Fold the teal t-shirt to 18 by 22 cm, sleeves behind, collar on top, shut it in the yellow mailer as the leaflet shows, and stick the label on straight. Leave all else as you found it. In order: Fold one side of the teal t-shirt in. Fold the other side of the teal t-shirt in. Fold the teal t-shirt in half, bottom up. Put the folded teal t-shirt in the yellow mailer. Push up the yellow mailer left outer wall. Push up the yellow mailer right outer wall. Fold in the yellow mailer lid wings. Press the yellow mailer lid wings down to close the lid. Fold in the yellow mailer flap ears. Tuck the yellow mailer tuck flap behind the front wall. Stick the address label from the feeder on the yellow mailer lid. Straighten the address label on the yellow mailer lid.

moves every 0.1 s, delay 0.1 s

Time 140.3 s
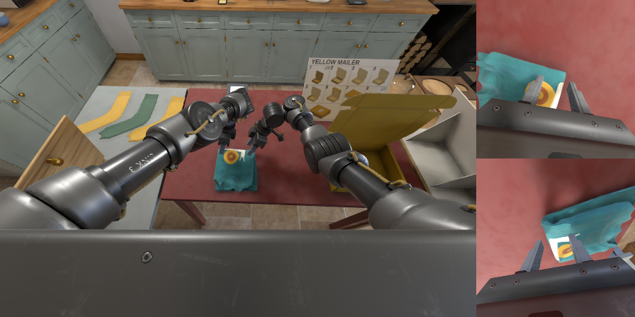C560 R512674363462592489498488401050e561605315 L479674364479597488502512599048e474581318 E500560

Re488511491
Re487511490
Re485511489
Re483511488
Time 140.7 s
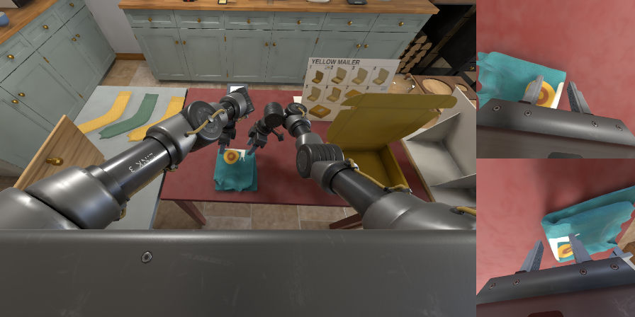C560 R512674363462592489498488401050e555610310 L479674364479597488501512599048e474581318 E500560

Re481511487
Re480511486
Re480510485
Re485507488
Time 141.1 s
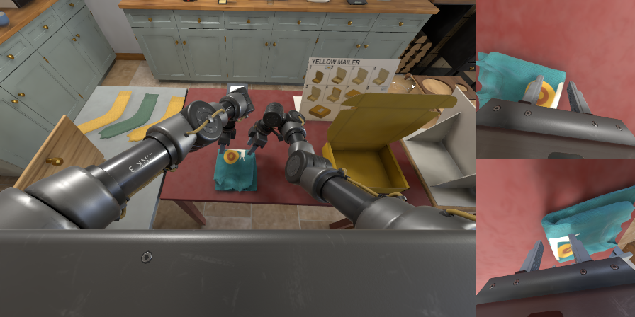C560 R512674363462592489498487401050e547614305 L479674364479597488501512599048e474581318 E500560

hold
hold
hold
R500502500 L502502500
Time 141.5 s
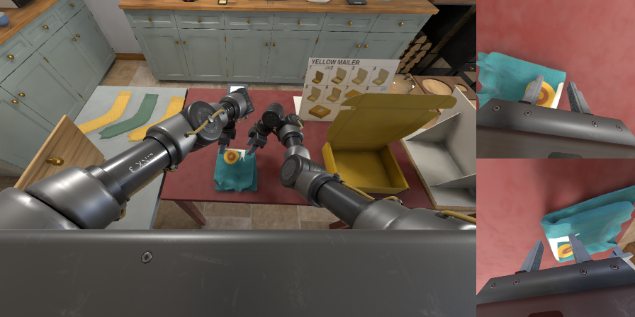C560 R512674363462592489498488401050e545615303 L479674364479597488502512599048e474581318 E500560

R500505499 L502505500501500499500
R500508499 L503507499501500498500e495501502
R499509499 L503508500500500497500e493500503
R499509499 L504509500500500497500e493500503
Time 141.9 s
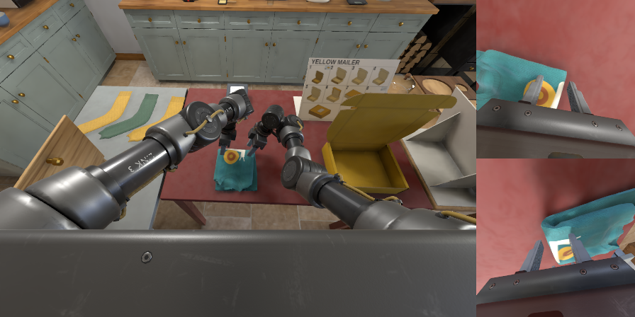C560 R512677363462592489498488401050e547616303 L480676364481598489502511599048e473582319 E500560

R499508499 L503509500501500497500
R500507500 L503508500501500497500
R500506500501500499500 L503506500e496499502
R500504500 L502504499500500499500e497499502
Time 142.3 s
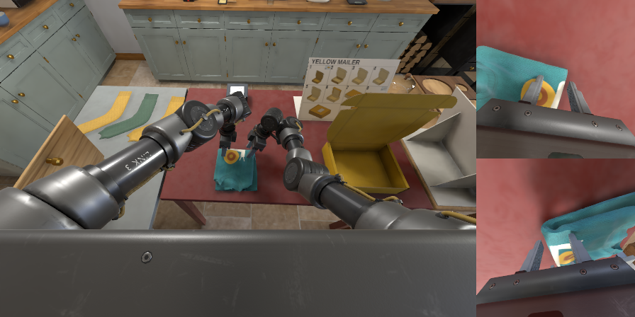C560 R512680363463592490498488401050e548617302 L482680364485598490502510599048e471582319 E500560

R499502499500500500500 L501501499500500499500e498499501
Le499501500
R500499500
hold
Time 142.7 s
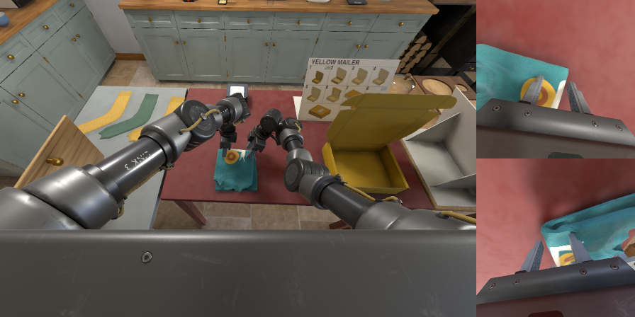C560 R512680363463592490498488401050e549617302 L482680364486598490502510599048e470582320 E500560

hold
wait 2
R499502499 L499502500
R498503499 L499503500
R498504499 L500504499
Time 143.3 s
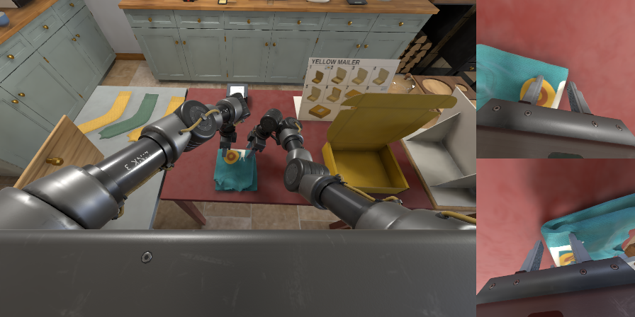C560 R511681363463592490498488401050e549617302 L482681364486598490502510599048e471583319 E500560

R499504500 L500504499
R499504499 L500504499
R499504499 L499504500
R498504500 L499504500
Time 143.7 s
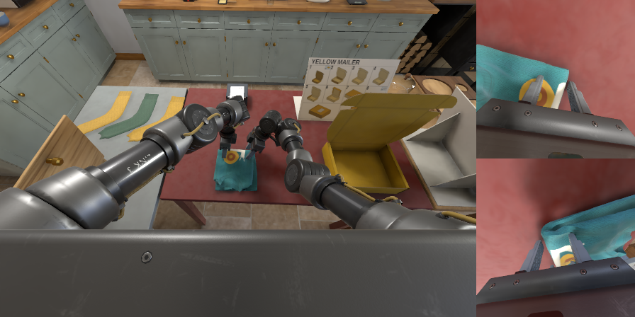C560 R511682362463592490498488401050e549617302 L481682364486598490502511599048e471584318 E500560

R498504500 L499504500
R498504500 L500503499
R498504499 L499503499
R499504499 L499504498
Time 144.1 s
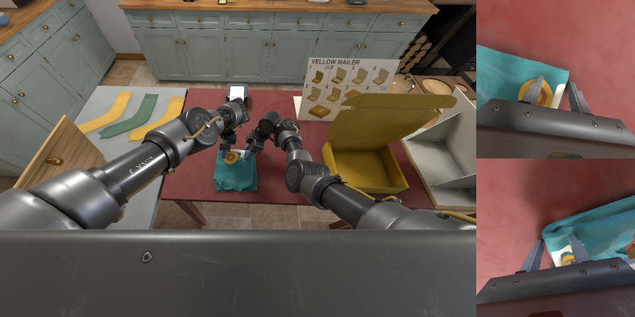C560 R510684362463592490498488401051e549617302 L481684364486598490502510599048e471585318 E500560

L499504498
hold
hold
Le503504497
hold
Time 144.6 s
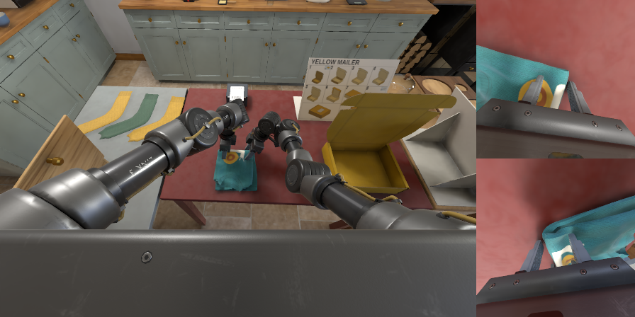C560 R510684363463592490498488401050e549617303 L481684364486598490502510599048e471586318 E500560

hold
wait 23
R499503499500500500494 L499502500500500500495
R499503498 L499503499
R499503497500500500489 L499503497500500500489
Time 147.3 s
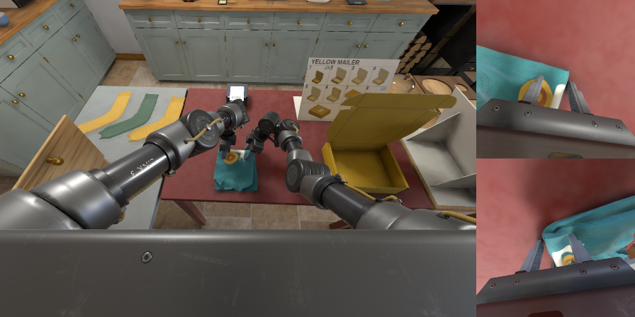C560 R510684363463592490498488401051e549617303 L481684364486598490502510599048e472586317 E500560

R499503496 L499502497
R499503497500500500494 L499503498500500500495
R499503496 L500503497
R499503496501500500494 L500503498501500500495
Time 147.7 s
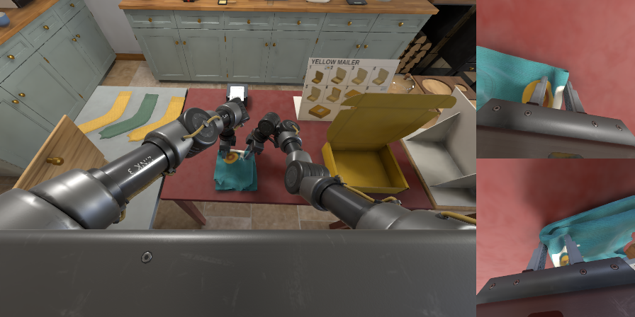C560 R510684361463592489498488401034e549618302 L481684363486598489502511599032e471586318 E500560

R499503496 L499503497
R499504496500500500494 L499503497500500500494
R500503496 L500503497
R500503496500500500494 L500503497500500501494
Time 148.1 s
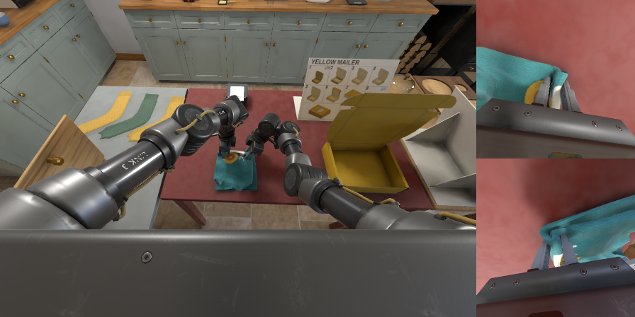C560 R510684360463592490498488401023e548619300 L481684361486599490502510599022e469585320 E500560

R500504496 L500503496
R500504496500500500494 L499503497500500500494
R500503496 L499503497
R500504497500500500495 L499503498500500500495
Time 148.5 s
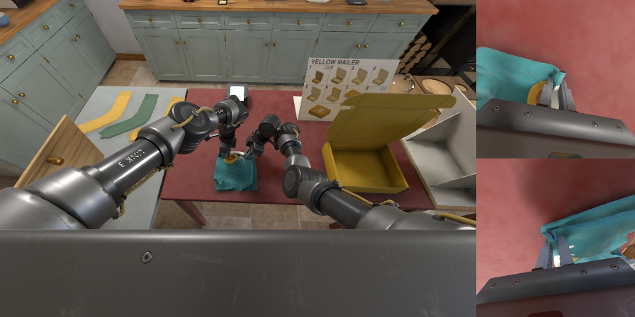C560 R510683359462592490498489401013e547620299 L481684360486598490502510599012e466584322 E500560

R500504498 L499503498
hold
hold
R500504498
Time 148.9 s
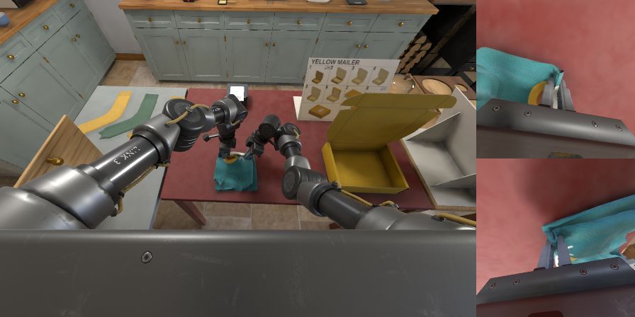C560 R510683358462592490498489401009e547620298 L481684359486598490502510599008e464583322 E500560

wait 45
L499504499
hold
L499503499
hold
hold
hold
hold
hold
hold
hold
hold
hold
hold
hold
hold
hold
hold
hold
hold
hold
hold
hold
Re505499503
Re512496508
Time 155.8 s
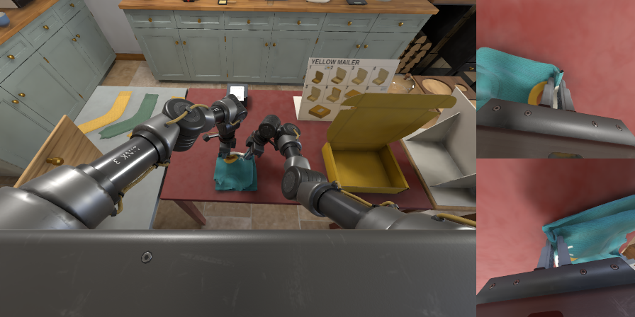C560 R509683358462592490498489401009e547620299 L481684359486598490502510599008e464583322 E500560

R500504499e517493513
Re518491514
Re518490514
Re516490513
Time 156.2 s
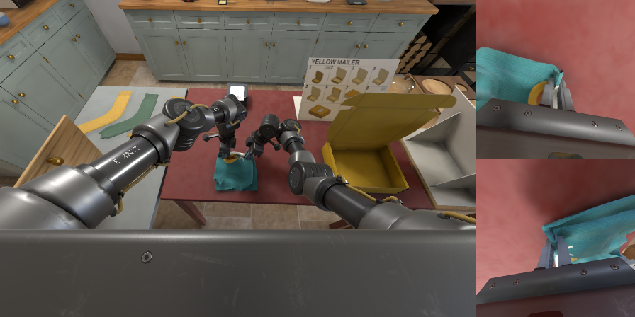C560 R509683358462592490498489401009e554617304 L481684359486598490502510599008e464583322 E500560

Re514491512
Re513490511
Re512490511
Re511490510
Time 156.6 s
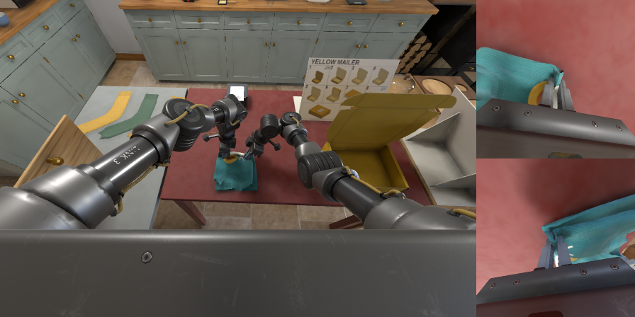C560 R509684358462592490498489401009e560612309 L481684359486598490502510599008e464583322 E500560

Re510490510
Re509490509
Re508490509
Re508490509
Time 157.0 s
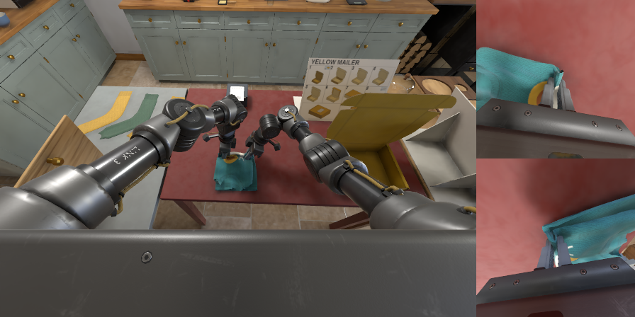C560 R509684358462592490498489401009e563609312 L481684359486598490502510599008e464583322 E500560

Re508490508
Re507490508
Re507489508
Re507488509
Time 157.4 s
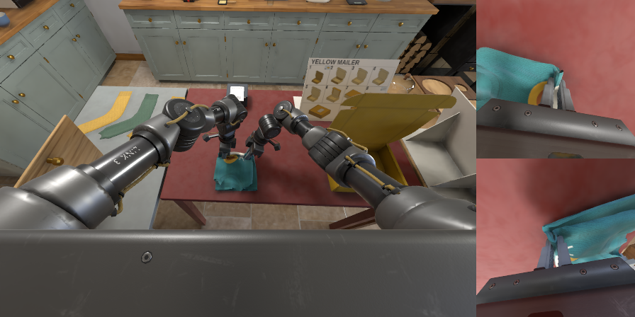C560 R509683358462592490498489401009e567603317 L481684359486598490502510599008e464583322 E500560

Re506488508
Re505488508
R500503498e506489507 L499503499
R500499497502500499500e512495503 L498500496501500500500
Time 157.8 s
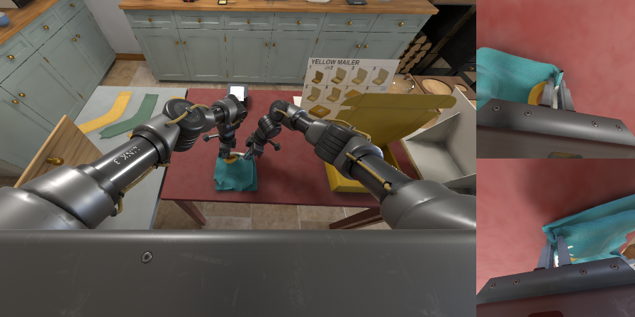C560 R509683358462592490498489401009e569598320 L481684359486598490502510599008e464583322 E500560

R500493495504500499500 L499493496504500500500
R500489494505500500500 L499487496506500500500
R500486494506500500500 L500484495506500500500
R500484493507500500500 L501482494506500499500
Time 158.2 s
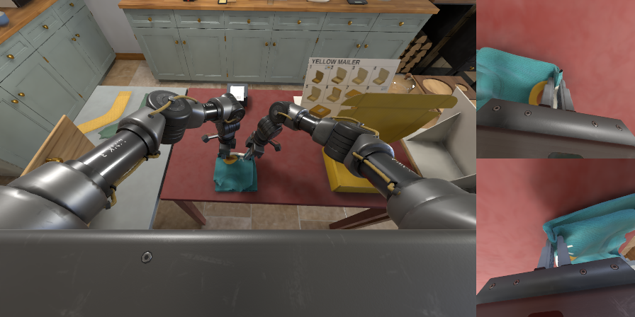C560 R510680356463593495498494400008e578598318 L481680357485599496502504600008e452578327 E500560

R501483493507500500500 L501482494507500499500
R501483493507500500500 L500482493507500499500
R500483493507500500500 L500482492507500500500
R500483492507500500500 L501482493507500500500
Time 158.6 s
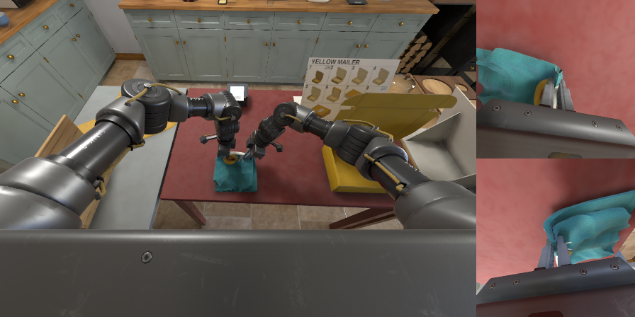C560 R510674354463593504498503400008e584599317 L481674355486599504502496600008e444575329 E500560

R501482492508500500500 L501482492507500500500
R501482492508500500500e515494499 L501482492507500499500e492484504
R501483492507500500500e513492500 L501483491507500499500e494482504
R501483492507500500500 L501484491507500499500e498481504
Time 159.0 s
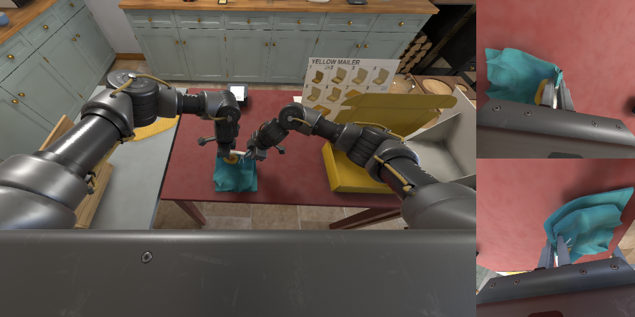C560 R510666350463592515498516401008e592597316 L481665352487598516502484599008e439567331 E500560

R501485491506500500500 L501485491506500499500e502483503
R501485491506500500500 L502485492506500500500e503482503
R502485492506500500500 L502485491506500500500e506484502
R502487492506500500500 L501487492506500500500e506483502
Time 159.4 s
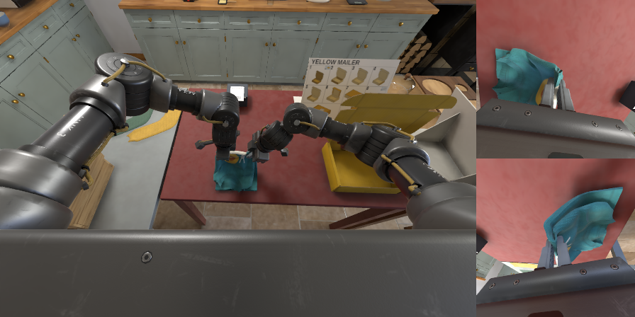C560 R511659347463590524498525403008e596596315 L482659348488596525502475597008e440560332 E500560

R501489494505500500500 L501489493505500499500e506485501
R500494496 L500494496
hold
R500500500
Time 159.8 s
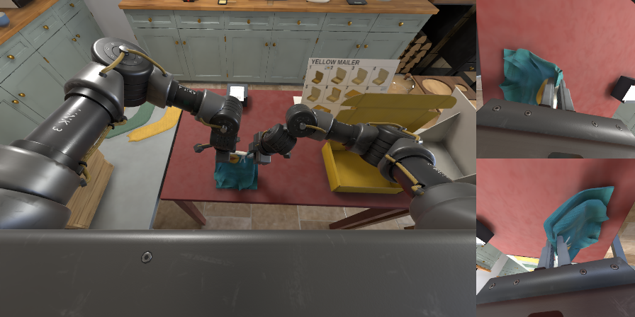C560 R511656344463588529498530405008e597596315 L482655346489594531502469595008e441556333 E500560

L500500500
hold
hold
hold
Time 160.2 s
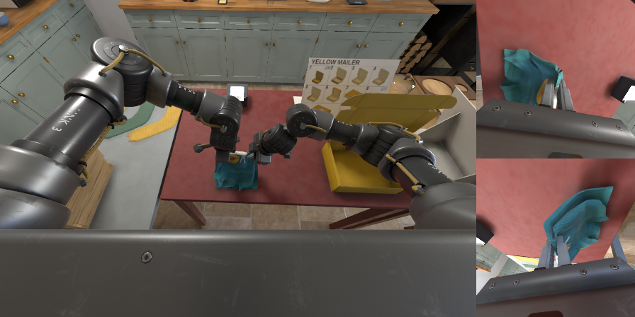C560 R511656344463589529498530405008e597596314 L482655346489595531502469595008e441556333 E500560

hold
hold
hold
hold
hold
L500500500
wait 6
R500496500e500496501 L500496500e501496500
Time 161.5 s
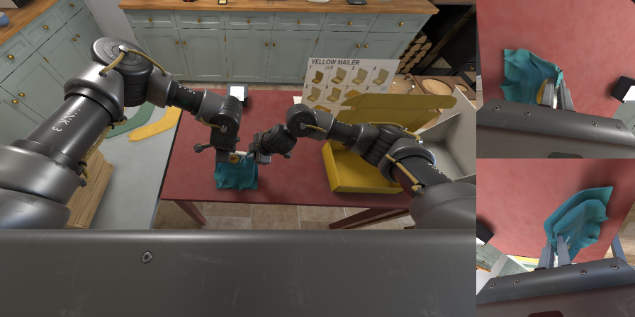C560 R511656344463589529498530405008e597596314 L482656346489595531502469595008e441556333 E500560

R500488500e500488501 L500488500e501488500
R500479500e500480501 L500479500e500481500
R500473499e499475502 L500473500e500475500
R500475499e499477501 L500475499e500476500
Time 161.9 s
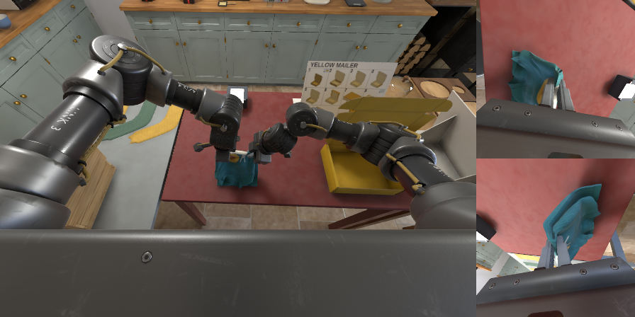C560 R511654344463589529498530405008e597594315 L482654346489595531502469595008e441555333 E500560

R500478500e499479500 L500478499e500478500
R500479500e500479500 L500479500e500479500
R500480500e500479500 L500480500e500480500
R500482500e500481499 L500481500e501482500
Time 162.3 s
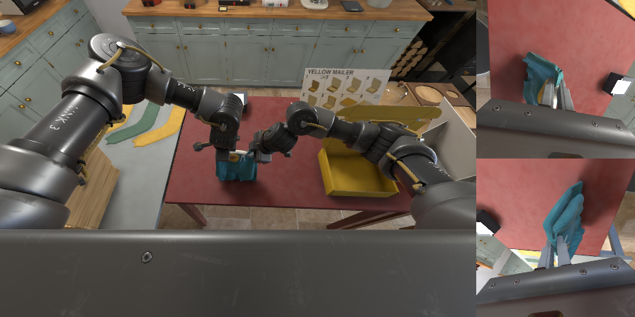C560 R511654344463589529498530405008e597594315 L482654346489595531502469595008e441555333 E500560

R500487500e500485497 L500487500e501486499
hold
hold
hold
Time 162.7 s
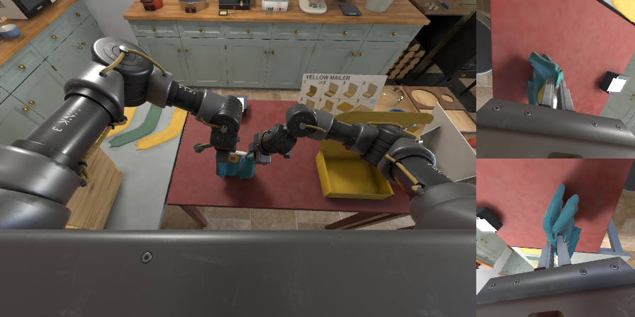C560 R511656345463589528498530405008e597596315 L483656346489595531502469595008e441556333 E500560

R500499501501500500500
hold
hold
hold
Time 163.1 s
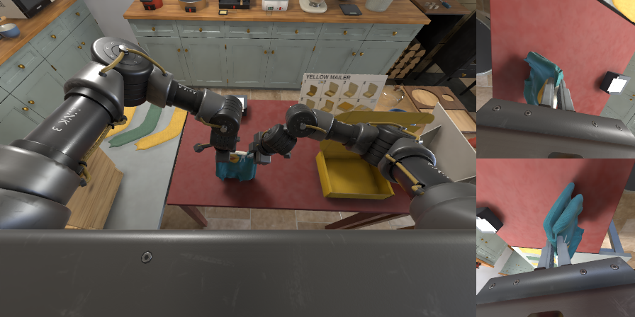C560 R511655345463588529498530405008e597596314 L483655346489595531502469595008e441556333 E500560

hold
hold
hold
hold
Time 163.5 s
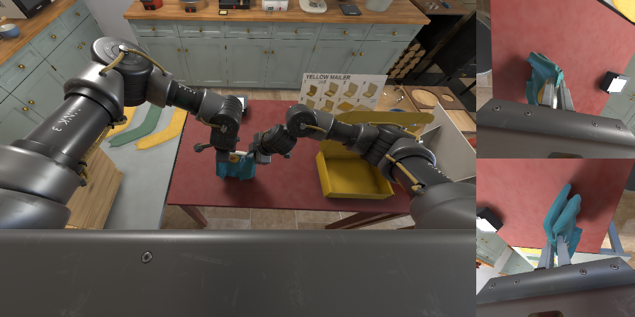C560 R511655344463588529498530405008e597596314 L483655346489595531502469595008e441556333 E500560

hold
hold
hold
hold
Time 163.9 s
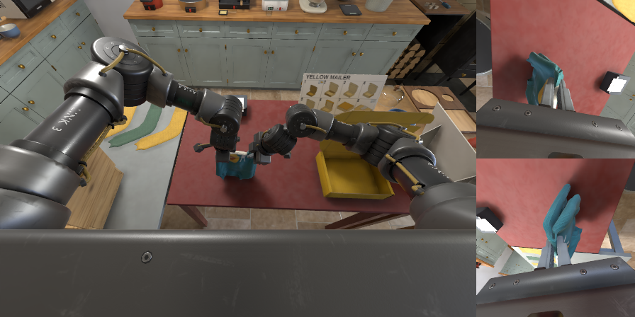C560 R511655345463588529498530405008e597596314 L483655346489595531502469595008e441556333 E500560

hold
hold
hold
hold
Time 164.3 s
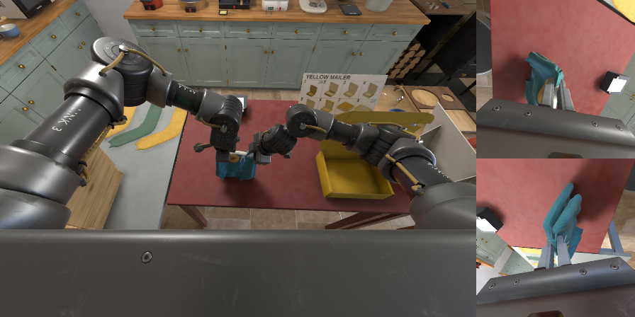C560 R511655345463588529498530405008e597596314 L483655346489595531502469595008e441556333 E500560

hold
hold
hold
hold
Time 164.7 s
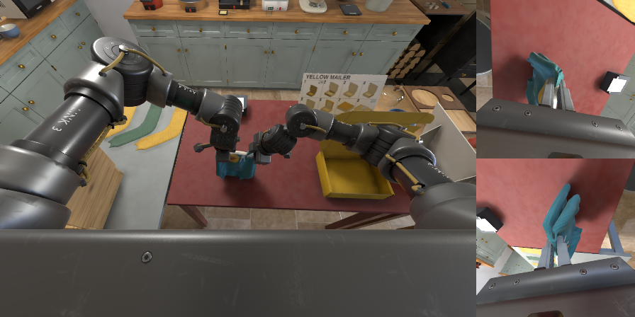C560 R511655345463588529498530405008e597596314 L483655346489595531502469595008e441556333 E500560

hold
hold
hold
hold
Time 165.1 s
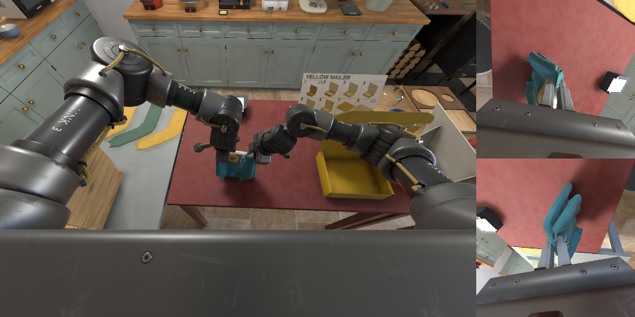C560 R511655345463588529498530405008e597596314 L483655346489595531502469595008e441556333 E500560

hold
hold
hold
hold
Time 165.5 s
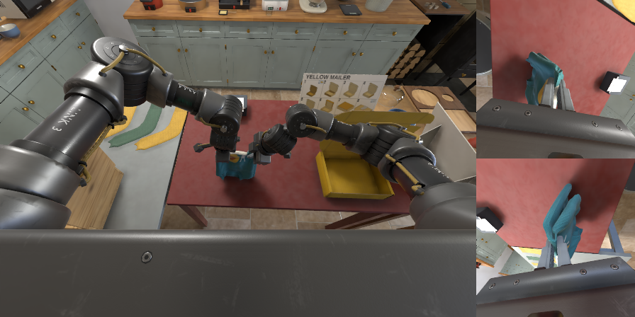C560 R511655345463588529498530405008e597596314 L483655346489595531502469595008e441556333 E500560

hold
R495496497499501500500 L495496499499501501500
R489493496498502500500 L490493498498502501500
R485490495497503501500 L486490498498503502500
R484490494497504501500e484489512 L484490499497504502500
